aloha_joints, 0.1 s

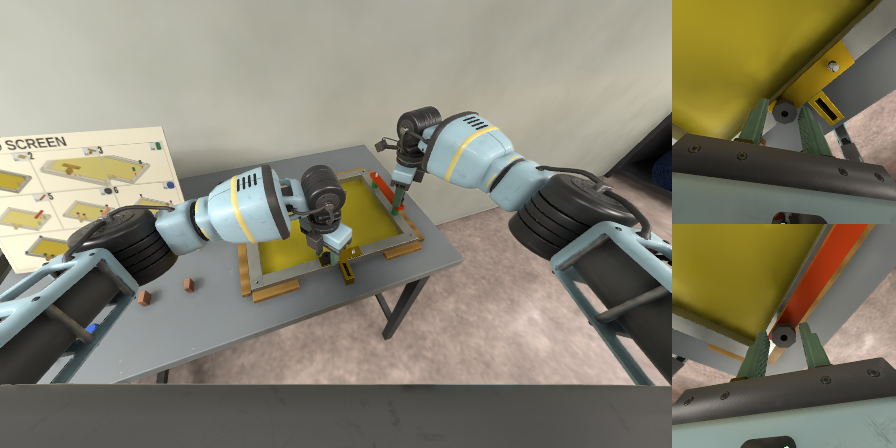R joints 101 15 -77 47 -104 91 -32, 652 -181 89, 0 0 -100, 89 -45 0, 39. L joints 93 15 -81 90 -108 94 36, 479 23 50, 0 -1 -100, -61 -79 0, 39. Torso joints 455. Base. Head 0 48. Camera 163 0 519, 67 0 -74, 0 -100 0
[1.614, 0.263, -1.408, 1.575, -1.879, 1.639, 0.622, 0.35, 1.770, 0.268, -1.347, 0.824, -1.812, 1.596, -0.565, 0.35, 0.455, 0.000, 0.000, 0.000, 0.002, 0.838]

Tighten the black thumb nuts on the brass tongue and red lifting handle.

[1.587, 0.256, -1.372, 1.575, -1.910, 1.670, 1.102, 0.35, 1.779, 0.275, -1.371, 0.831, -1.790, 1.585, -1.049, 0.35, 0.455, 0.000, 0.000, 0.000, 0.003, 0.839]
